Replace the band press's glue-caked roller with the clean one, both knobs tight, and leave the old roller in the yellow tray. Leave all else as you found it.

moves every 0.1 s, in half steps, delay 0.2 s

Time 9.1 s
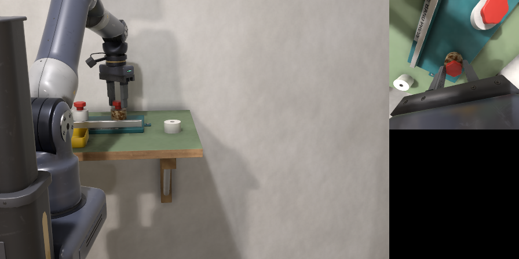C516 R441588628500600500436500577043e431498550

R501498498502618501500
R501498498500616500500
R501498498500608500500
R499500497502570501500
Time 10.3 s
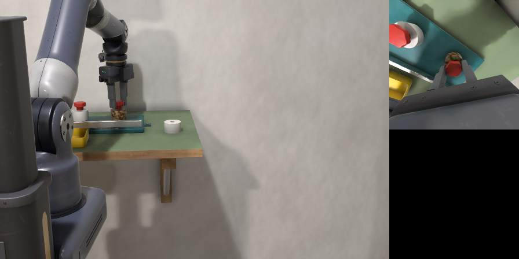C516 R441588628500600500549500587034e431498550

R501498498500384500500
R501498498500384500500
R501498498500382500500
R501498498498382499500
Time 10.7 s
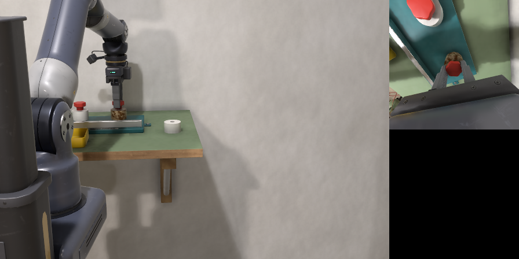C516 R441588628500600500482500598034e431498550

R501498498498382499500
R501498498499380497500
R501498498499384497500
R501498498499382497500
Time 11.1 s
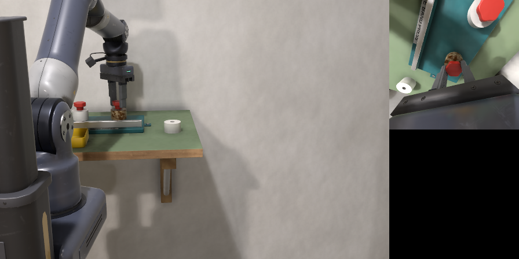C516 R441588628499600500408499539034e431498550

R501498498499382497500
R501500498499380497500
R501500498501382498500
R501500498501382498500
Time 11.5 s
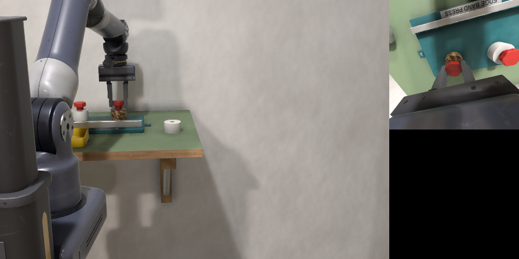C516 R441588628499600500407499463034e431498550

R501500498501382498500
R500500500501382498500
R500500500501382498500
R500500500501382498500
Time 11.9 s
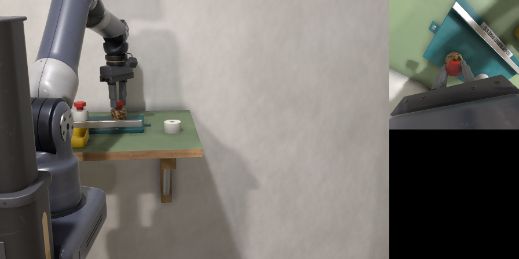C516 R441588628499600499470499405034e431498550

R501500498501382498500
R501500498501382498500
R501500498501384498500
R501500498500390500500
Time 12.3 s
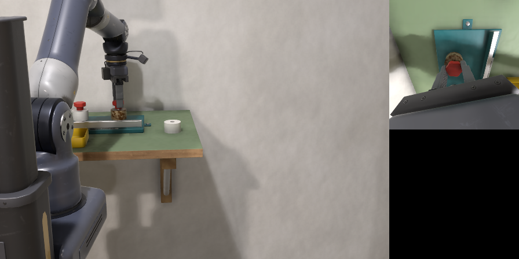C516 R441588628500600499555500416034e431498550

R501500498500430500500
R501500498503474499500
hold
R501500498500500500500
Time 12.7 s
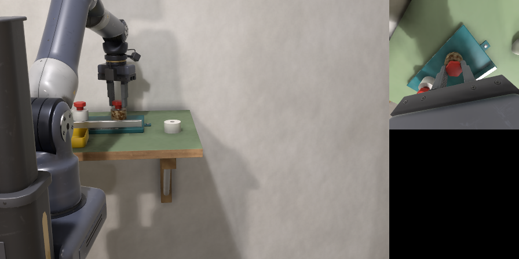C516 R441588628500600500594500465034e431498550

hold
hold
R501500498500512500510
R501500498500530500509
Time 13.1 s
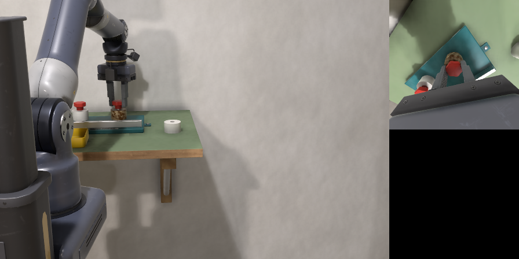C516 R441588628500600500594500466034e431498550

R501500498500566500500
R499498497502600501500
R499498497502616501500
R501496498500616500500
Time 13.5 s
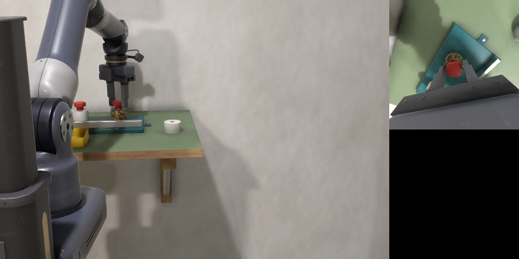C516 R441588628500600500569500427043e431498550

R500498500500618500500
R498498499500618500500
R499498497500618500500
R501498498502618501500
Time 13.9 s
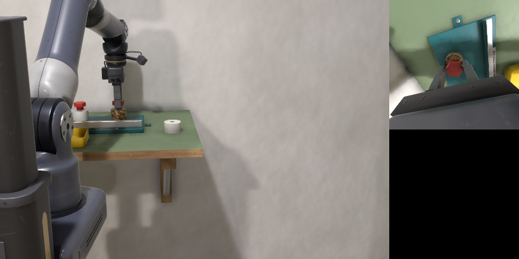C516 R441588628500600500487500401043e431498550

R501500498502616501500
R502498497500618500500
R501498498500618500500
R501498498502618501500
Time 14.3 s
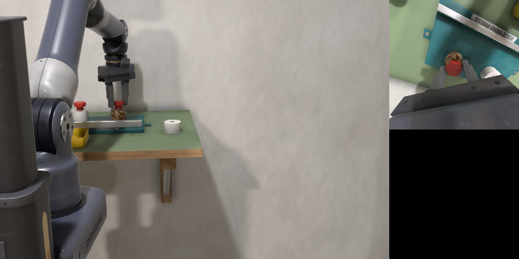C516 R441588628500600500415500447043e431498550

R499500497502616501500
R499498497500618500500
R501498498500618500500
R501498498502618501500
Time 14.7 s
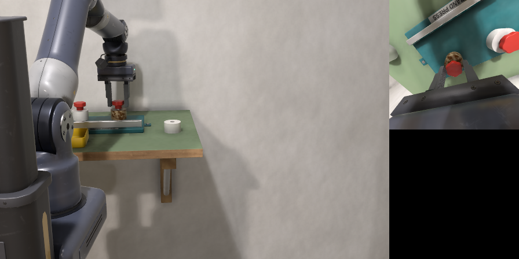C516 R441588628500600500405500532043e431498550

R501498498502618501500
R499498497502618501500
R499500497500618500500
R501498498500618500500
